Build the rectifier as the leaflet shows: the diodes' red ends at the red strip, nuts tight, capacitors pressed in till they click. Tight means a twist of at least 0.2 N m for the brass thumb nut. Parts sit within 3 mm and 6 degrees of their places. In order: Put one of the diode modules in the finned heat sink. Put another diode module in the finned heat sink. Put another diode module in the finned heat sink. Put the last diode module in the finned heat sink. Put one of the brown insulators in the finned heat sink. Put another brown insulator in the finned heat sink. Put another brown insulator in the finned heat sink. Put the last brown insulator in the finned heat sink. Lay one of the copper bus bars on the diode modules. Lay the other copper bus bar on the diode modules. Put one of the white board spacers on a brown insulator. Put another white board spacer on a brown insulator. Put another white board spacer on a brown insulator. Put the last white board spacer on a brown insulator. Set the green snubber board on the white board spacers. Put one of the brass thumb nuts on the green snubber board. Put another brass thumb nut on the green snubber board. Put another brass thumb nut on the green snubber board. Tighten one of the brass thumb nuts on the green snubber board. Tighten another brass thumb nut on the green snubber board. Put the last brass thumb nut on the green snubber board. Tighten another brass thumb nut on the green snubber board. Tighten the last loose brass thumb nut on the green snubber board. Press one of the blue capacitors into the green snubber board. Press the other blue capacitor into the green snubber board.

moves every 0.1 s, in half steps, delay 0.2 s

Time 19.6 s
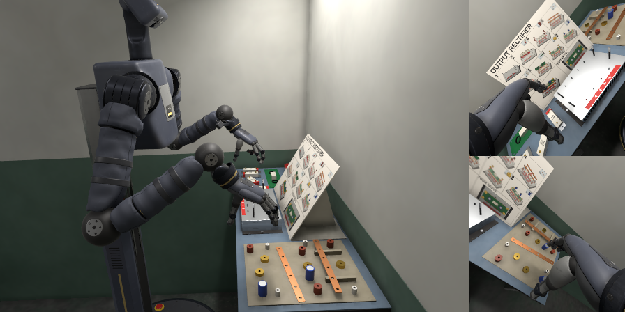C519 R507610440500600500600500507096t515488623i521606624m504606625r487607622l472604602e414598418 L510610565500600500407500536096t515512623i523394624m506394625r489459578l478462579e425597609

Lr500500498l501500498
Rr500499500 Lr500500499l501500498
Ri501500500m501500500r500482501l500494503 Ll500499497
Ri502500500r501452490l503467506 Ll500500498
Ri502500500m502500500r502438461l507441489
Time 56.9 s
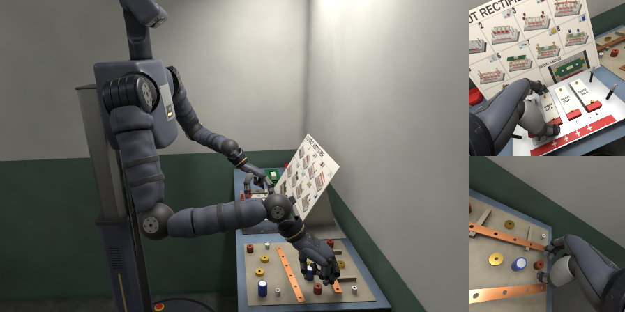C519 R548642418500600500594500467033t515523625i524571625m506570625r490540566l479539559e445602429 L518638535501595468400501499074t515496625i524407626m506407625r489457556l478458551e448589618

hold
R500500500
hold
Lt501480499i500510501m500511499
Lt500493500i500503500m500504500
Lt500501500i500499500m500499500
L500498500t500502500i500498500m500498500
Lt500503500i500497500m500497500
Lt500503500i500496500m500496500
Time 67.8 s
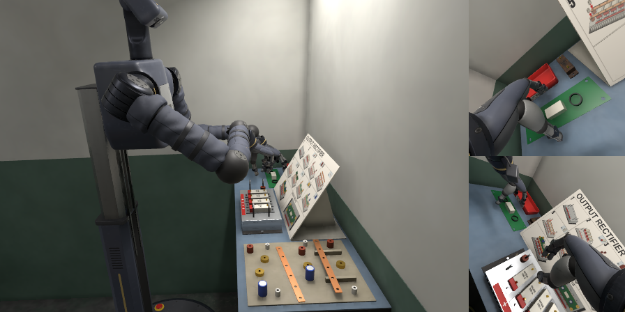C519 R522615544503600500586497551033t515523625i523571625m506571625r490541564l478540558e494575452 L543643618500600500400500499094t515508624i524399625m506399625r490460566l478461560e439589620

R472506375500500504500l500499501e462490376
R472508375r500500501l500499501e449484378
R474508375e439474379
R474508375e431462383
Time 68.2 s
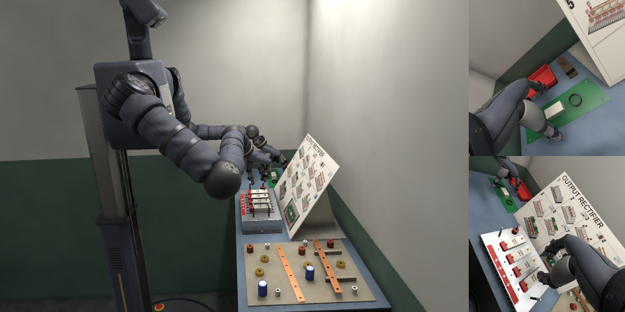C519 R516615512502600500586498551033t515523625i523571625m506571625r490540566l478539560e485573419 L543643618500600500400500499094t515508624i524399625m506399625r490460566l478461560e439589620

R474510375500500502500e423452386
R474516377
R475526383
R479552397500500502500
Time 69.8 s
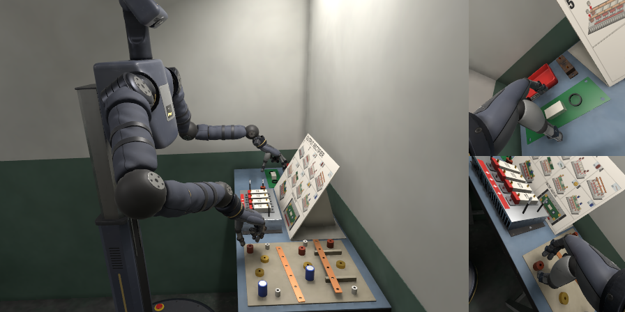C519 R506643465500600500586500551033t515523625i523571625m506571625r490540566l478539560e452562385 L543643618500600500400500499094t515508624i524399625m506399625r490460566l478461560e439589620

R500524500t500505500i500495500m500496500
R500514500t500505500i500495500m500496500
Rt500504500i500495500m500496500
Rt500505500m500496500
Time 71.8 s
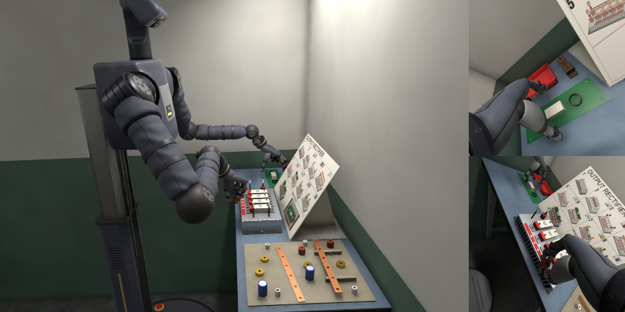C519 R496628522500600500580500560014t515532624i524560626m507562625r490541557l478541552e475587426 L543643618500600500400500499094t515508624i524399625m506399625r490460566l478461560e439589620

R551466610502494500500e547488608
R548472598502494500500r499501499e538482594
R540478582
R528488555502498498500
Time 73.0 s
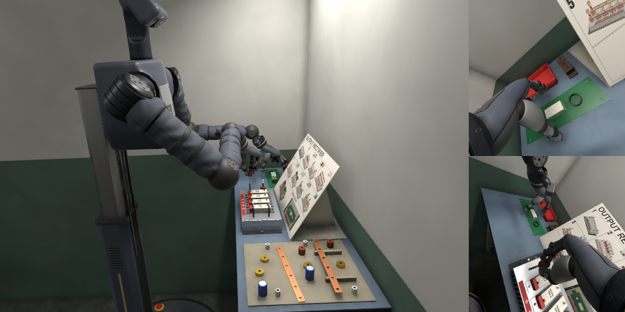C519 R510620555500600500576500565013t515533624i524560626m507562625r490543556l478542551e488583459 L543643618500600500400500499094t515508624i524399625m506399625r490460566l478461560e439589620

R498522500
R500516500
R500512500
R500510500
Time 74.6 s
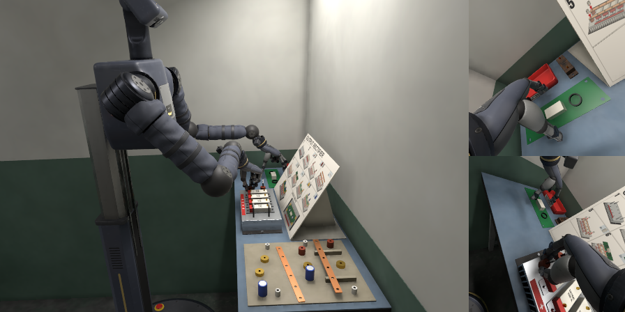C519 R510639556498600501576501565013t516533624i524560625m507562625r490543556l478542551e482588459 L543643618500600500400500499094t515508624i524399625m506399625r490460566l478461560e439589620

R500500500500500502500t502510497i499494498m499495498
R500498500t501504499i500498499m500498499
Rt500499500i500501500m500501500
Rt500498500i500502500m501502500
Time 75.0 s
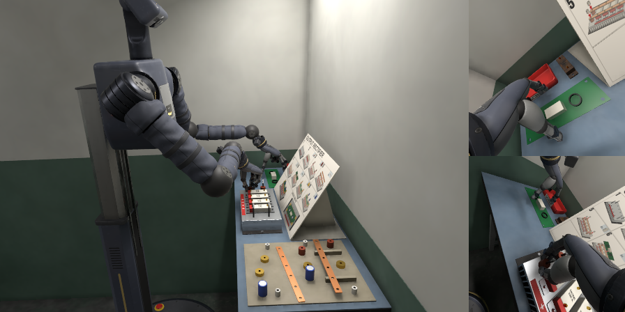C519 R510639556497600501576502565014t516532624i524561625m506562625r490543556l478542551e482588459 L543643618500600500400500499094t515508624i524399625m506399625r490460566l478461560e439589620

Rt500497500i500503500m500503500
R500496500t500496500i500504500m500504500
R500482500t500492500i500508500m500507500r500500503l500498504
R500464498t500494500m500505500r500499504l500499503
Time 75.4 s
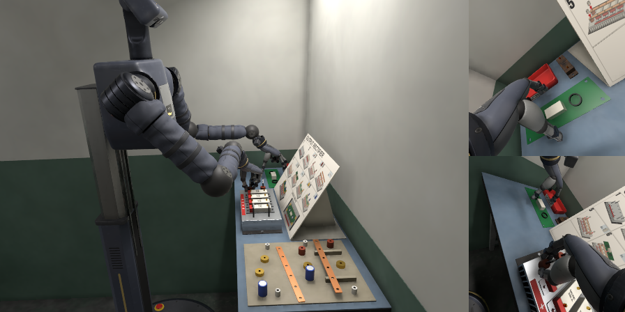C519 R510638556497600501576502565020t516530625i524564625m507565625r490543556l478542551e482588459 L543643618500600500400500499094t515508624i524399625m506399625r490460566l478461560e439589620

R498438496r500498507l501498506
R497420488r500499504
R490436450502500500500r500501503l500500503e516486451
R488464409504500502500r500500502l500500502e502492408
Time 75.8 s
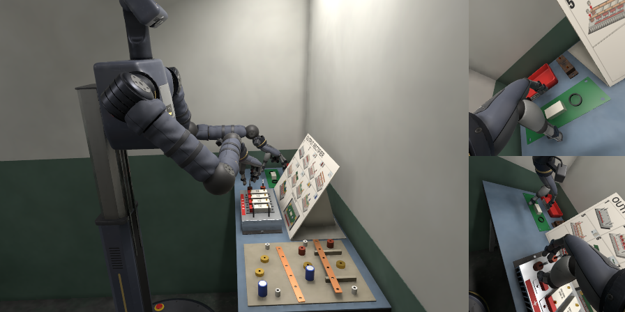C519 R510625555498600501576501565033t515523625i524571625m507571625r490541562l478539557e485585457 L543643618500600500400500499094t515508624i524399625m506399625r490460566l478461560e439589620

R507492386504500504500r500500502e489490385
R529510379504500504500e483482381
R545516380504500504500r500499501l501500501
R553516382502500504500r500499501
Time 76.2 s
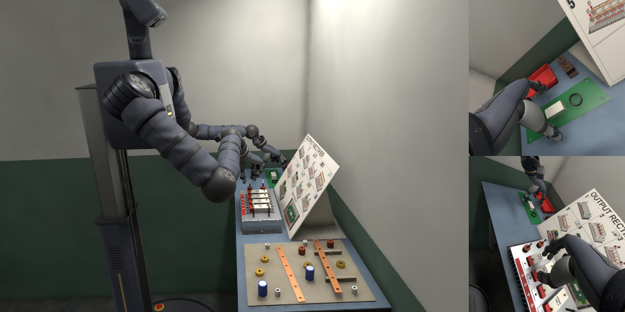C519 R510621535496600504576500565033t515523625i524571625m507571625r490541564l478539559e485583441 L543643618500600500400500499094t515508624i524399625m506399625r490460566l478461560e439589620

R555514386502500504500
R555514386504500504500r500500501
R557514384504500502500
R557514384504500502500e477452431
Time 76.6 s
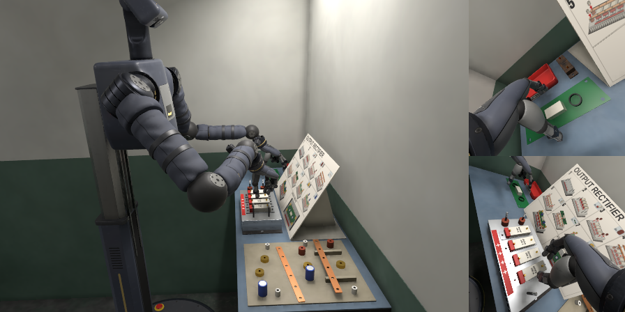C519 R522625510494600506576501565033t515523625i524571625m507571625r490540565l479539560e480577417 L543643618500600500400500499094t515508624i524399625m506399625r490460566l478461560e439589620

R557516386504500502500e481452441
R557516386504500502500
R555520388504502504500
R553528392
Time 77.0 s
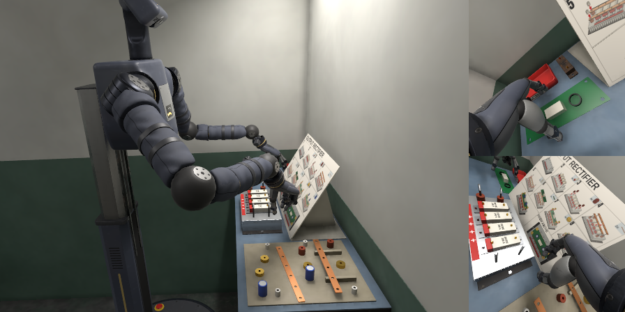C519 R534628484492599509576500565033t515523625i524571625m507571625r490540566l479539560e474567401 L543643618500600500400500499094t515508624i524399625m506399625r490460566l478461560e439589620

R544544412502500502500
R533552435
R518546465
R505532488
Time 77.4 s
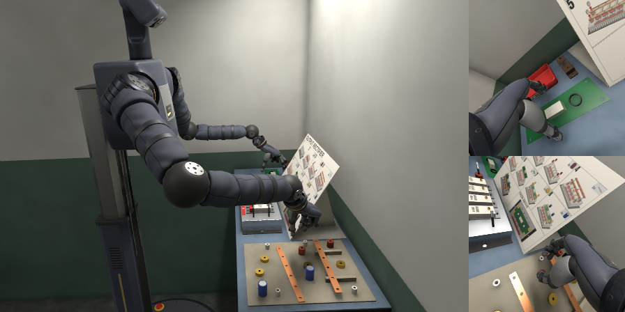C519 R545636463490599511576501565033t515523625i524571625m507571625r490540566l479539560e472562396 L543643618500600500400500499094t515508624i524399625m506399625r490460566l478461560e439589620

R500518498
R500508500500500500500
R500504500
hold
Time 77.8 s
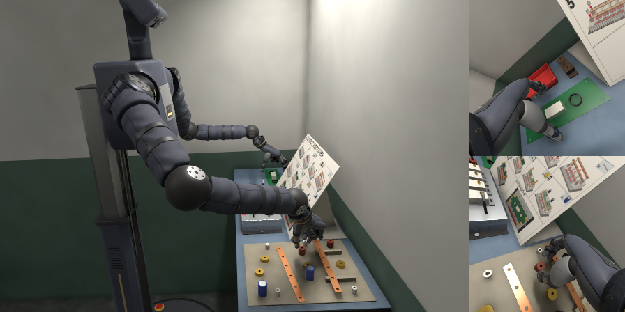C519 R547642460490599511576500565033t515523625i524571625m507571625r490540566l479539560e472565398 L543643618500600500400500499094t515508624i524399625m506399625r490460566l478461560e439589620

hold
hold
R498512500t500505500i500495500m500496500
R498526500
R498530500t500505500i500495500m500496500
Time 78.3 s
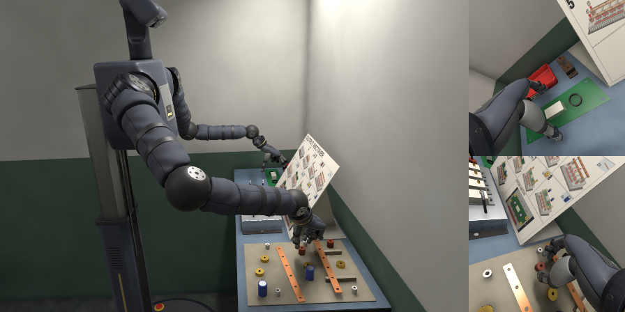C519 R547642460490599511576501565033t515523625i524571625m507571625r490540566l479539560e472566398 L543643618500600500400500499094t515508624i524399625m506399625r490460566l478461560e439589620

R500524500500500498500t499505500i500495500m500496500
R500514500t499504500i500495500m500496500
Rt500504500i500495500m500496500
Rt500505500i500495500m500496500
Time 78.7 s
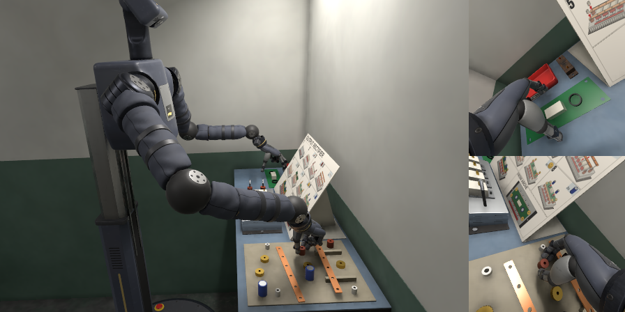C519 R547648459490599511576500565021t515529625i524565625m507566625r490540566l479539560e472568400 L543643618500600500400500499094t515508624i524399625m506399625r490460566l478461560e439589620

Rt500500499i499500500m500495500
R500498500t500504498i499498499m500499499
R500494502t501510497i499496498m499498498r500500498l500500498
R496484506502502500500t501515496i499493498m499496498r500500497
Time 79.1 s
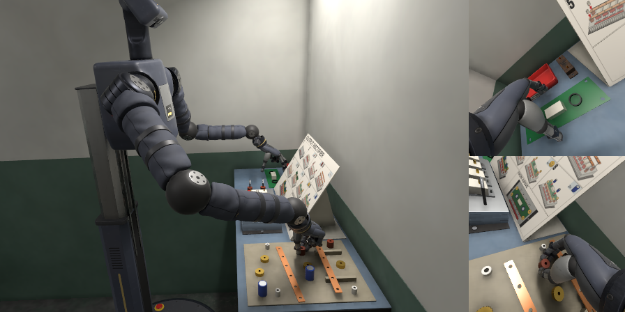C519 R547649460490599511576500565016t515531625i524561626m507562626r490540566l479539560e472569400 L543643618500600500400500499094t515508624i524399625m506399625r490460566l478461560e439589620

R487476511500506500500t501511498i499495499m500496499r500500497l501500497
R473468529500514500500i499494499r500500497
R458462548500522502500i499494498m500495498r500500497l501501497
R445456562500528502500t501510497i499493498r500500497
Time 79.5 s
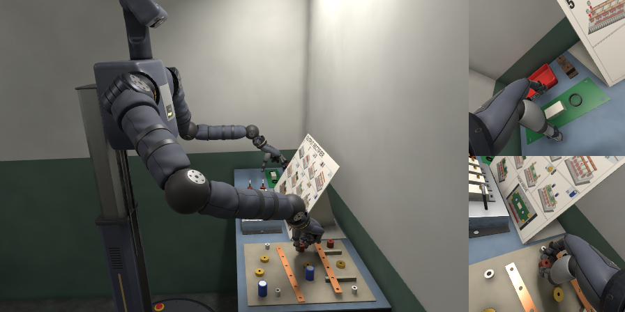C519 R545645461490599512577500563014t515533624i524561626m506563625r490540563l479539557e471567399 L543643618500600500400500499094t515508624i524399625m506399625r490460566l478461560e439589620

R441452569500534500500t501513495i499493497m499494497r500500497l500500498
R437450575500536500500r500501497l500500498
R434448579500538500500l500500498
R434448579500540500500t501513496r500501498l500501498
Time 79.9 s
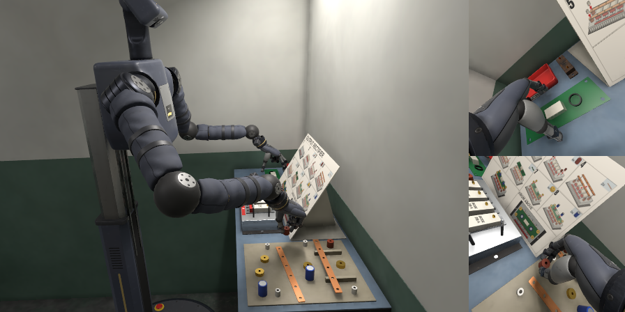C519 R532635476493599514590500543013t515533624i524560625m506562625r490540559l479540554e464571397 L543643618500600500400500499094t515508624i524399625m506399625r490460566l478461560e439589620

R434450577500540500500r500501498e506554554
R441458569500534500500e511550561
R449468560500528502500e511546565
R464482542498518502500r500501499l500501499
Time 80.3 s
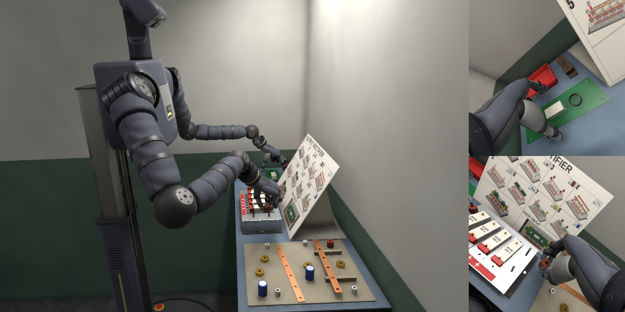C519 R520624491497599516598500518013t515533624i524560625m505562625r490542557l478541552e464580404 L543643618500600500400500499094t515508624i524399625m506399625r490460566l478461560e439589620

R479494523498510502500
R489500512500506500500
R494502508
hold
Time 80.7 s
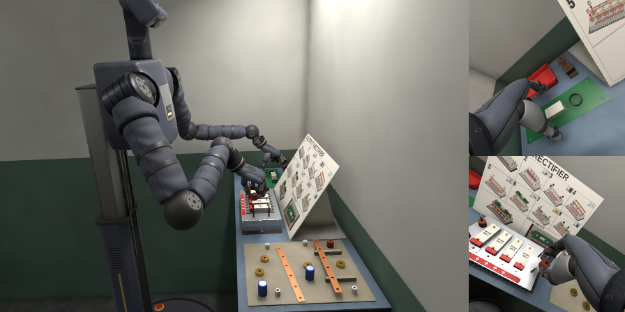C519 R511620501500599516600500502013t515533624i524560625m505562625r490543556l478542551e465588416 L543643618500600500400500499094t515508624i524399625m506399625r490460566l478461560e439589620

hold
R500510502496500502500
R500520504494500504500
R500522504 L500500502
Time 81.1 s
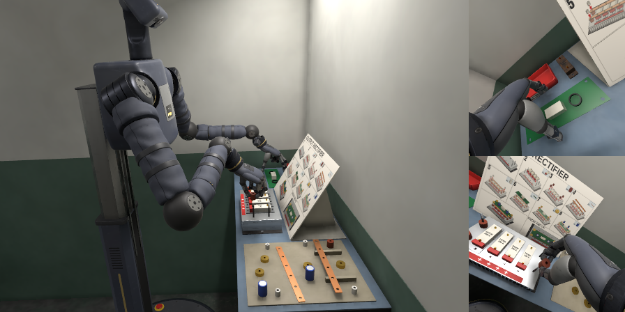C519 R511620501500599515600500501013t515533624i524560625m505562625r490543556l478542551e465589417 L543643618500600500400500499094t515508624i524399625m506399625r490460566l478461560e439589620

R498518500 L500500500
R498514500
R500510500
R500508498
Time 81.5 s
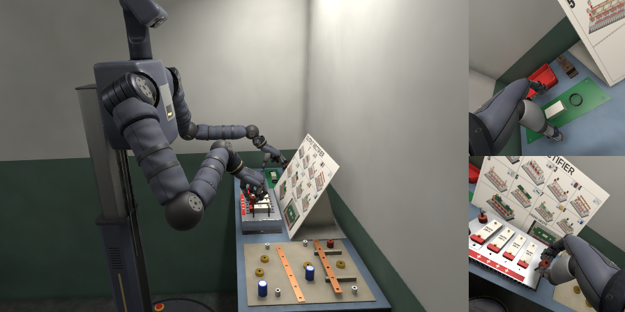C519 R511624502498599513600501501013t515533624i524560625m505562624r490543556l478542551e464590418 L543643618500600500400500499094t515508624i524399625m506399625r490460566l478461560e439589620

hold
hold
R500494498
R500476500500502500500
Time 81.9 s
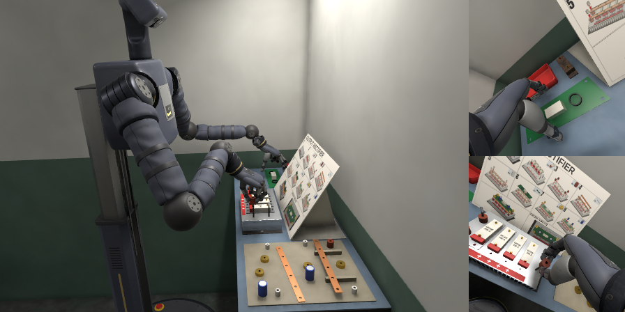C519 R511625502499599513600501501013t514533624i524560625m505562624r490543556l478542551e464590418 L543643618500600500400500499094t515508624i524399625m506399625r490460566l478461560e439589620

R498468500500508500500
R498468500500514500500
R500480502500518500500e509504520
R500494502500520500500e507506520
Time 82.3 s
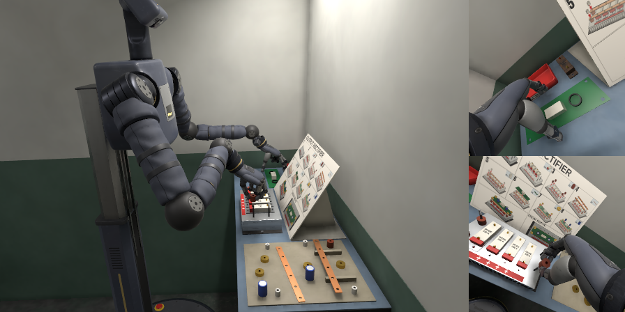C519 R511621502499599513600501498013t514533624i524560625m505562624r490543556l478542551e465590419 L543643618500600500400500499094t515508624i524399625m506399625r490460566l478461560e439589620

R500502500500514500500
R500506500500506500500
R500506498498504500500
R498506500
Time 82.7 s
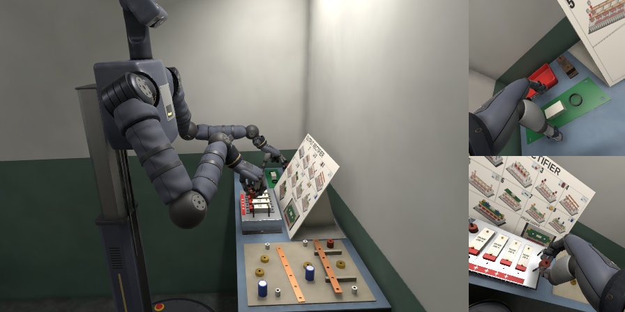C519 R511619502500599514599501486013t514533624i524560625m505562624r490543556l478542551e466591423 L543643618500600500400500499094t515508624i524399625m506399625r490460566l478461560e439589620

R500504500500502500500
hold
hold
hold
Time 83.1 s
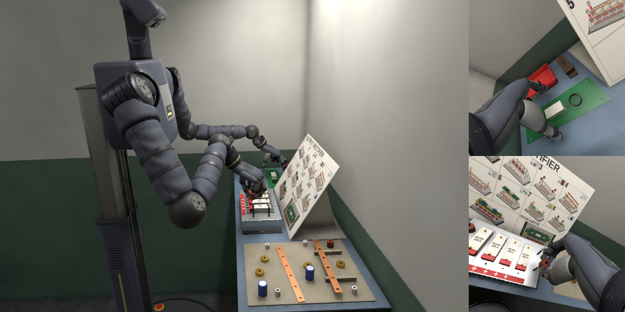C519 R511620502501599513599501483013t514533624i524560625m505562624r490543556l478542551e466592423 L543643618500600500400500499094t515508624i524399625m506399625r490460566l478461560e439589620

R498510500t500512497i498492498m501493498
R498520500
R498520500
R500516500
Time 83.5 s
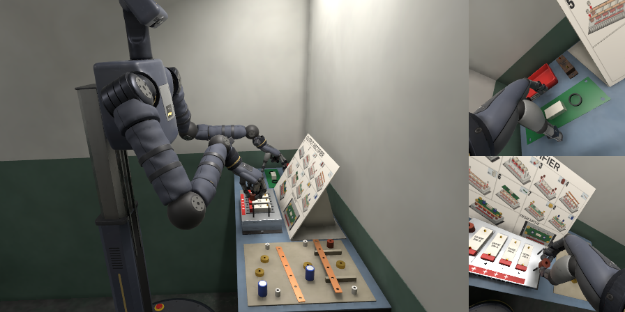C519 R510622502501599513599501483013t514533624i524560625m506562625r490543556l478542551e465592423 L543643618500600500400500499094t515508624i524399625m506399625r490460566l478461560e439589620

R500512498t502514496i499494498m500494498
R500510498
hold
hold
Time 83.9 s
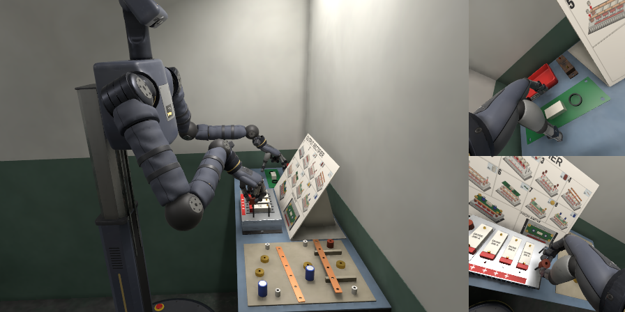C519 R510624502501599513599501483013t514532624i524559625m507562625r490543556l478542551e464592423 L543643618500600500400500499094t515508624i524399625m506399625r490460566l478461560e439589620

hold
R500498500
R500490500
R500486500
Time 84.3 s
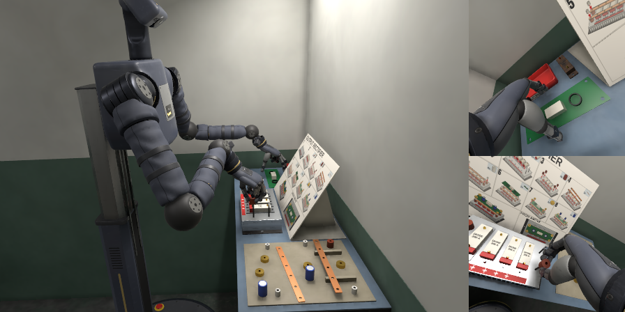C519 R510624502501599513599501483013t514533624i524559625m507562625r490543556l478542551e464592423 L543643618500600500400500499094t515508624i524399625m506399625r490460566l478461560e439589620

R500486500
R500488500
R500492500
R500496500
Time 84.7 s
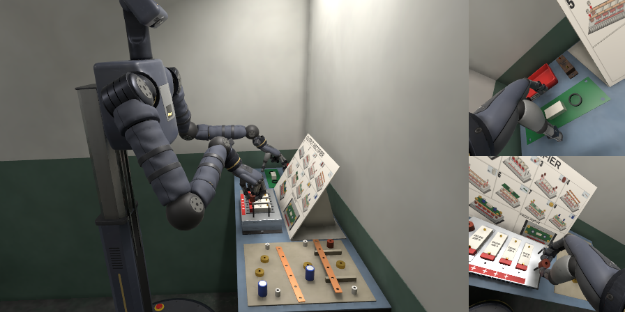C519 R510622502501599513599501483013t514533624i524560625m507562625r490543556l478542551e465592423 L543643618500600500400500499094t515508624i524399625m506399625r490460566l478461560e439589620

hold
Rt503513496m499494497
hold
hold
R502508498496500498500
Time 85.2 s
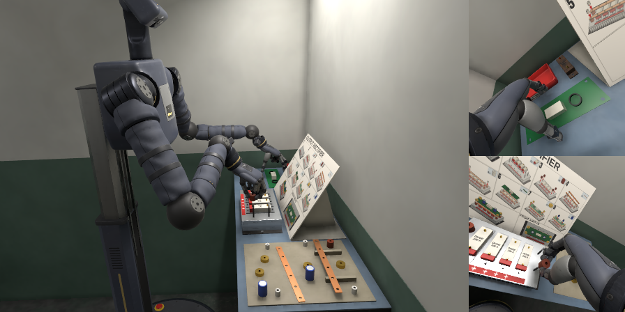C519 R511621502501599513599501483013t514533624i524560625m506562625r490543556l478542551e465592423 L543643618500600500400500499094t515508624i524399625m506399625r490460566l478461560e439589620

R504518498494500498500
R502518500496500500500
R500514500
R500510500
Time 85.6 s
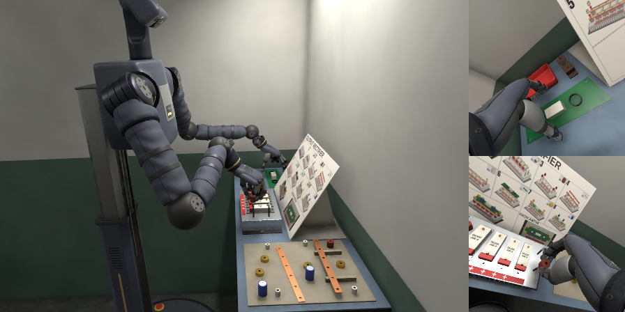C519 R511624502502599510599500483013t515533624i524560625m506561625r490543556l478542551e465593424 L543643618500600500400500499094t515508624i524399625m506399625r490460566l478461560e439589620

R500508498
R500506498
hold
hold
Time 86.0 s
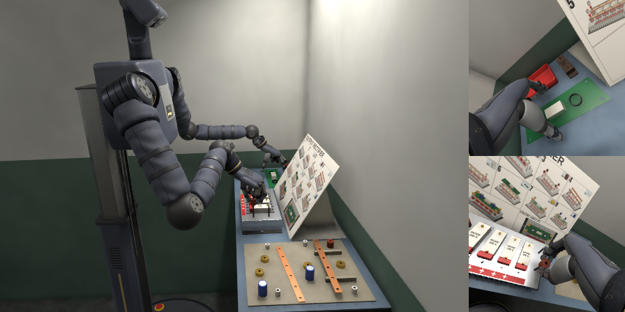C519 R511626502502599510599500483013t515533624i524560625m506561625r490543556l478542551e464593424 L543643618500600500400500499094t515508624i524399625m506399625r490460566l478461560e439589620

R500500500
R500502500
R500516500
R500530500e496500496
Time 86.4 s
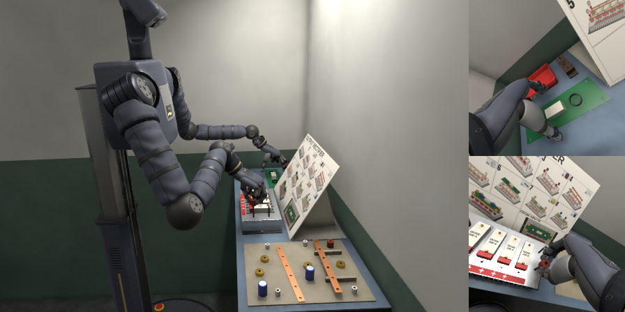C519 R511626502502599510599500483013t515533624i524560625m506561625r490543556l478542551e464593424 L543643618500600500400500499094t515508624i524399625m506399625r490460566l478461560e439589620

R500542500
R500546498t500513496i498493498
R500542498
R500532500
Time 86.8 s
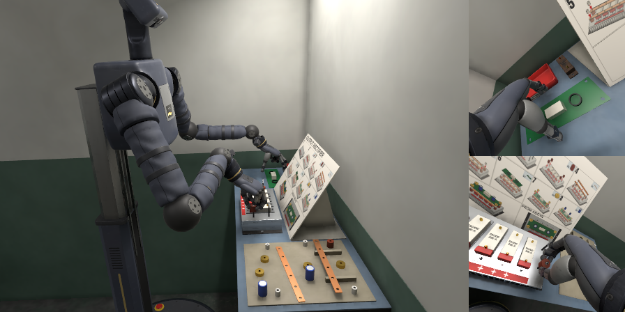C519 R511635502502599510599500483013t515533624i524560625m506561624r490543556l478542551e462594423 L543643618500600500400500499094t515508624i524399625m506399625r490460566l478461560e439589620

R500518500
hold
hold
Rt501507498i499497499m500497499
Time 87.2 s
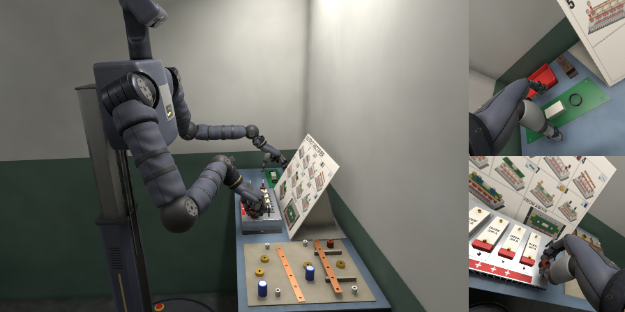C519 R511639502502599510599500483013t514533624i523560625m506561624r490543556l478542551e460594423 L543643618500600500400500499094t515508624i524399625m506399625r490460566l478461560e439589620

R500500500t499500500i500499500m500499500
Rt500499500i500502500m500502500
Rt500498500i500503500m500503500
Rt500497500i500504500m500504500
R500496500t500492500i500509500m500508500r500499502l500499501
R500482500t501493500r500497503l501497503
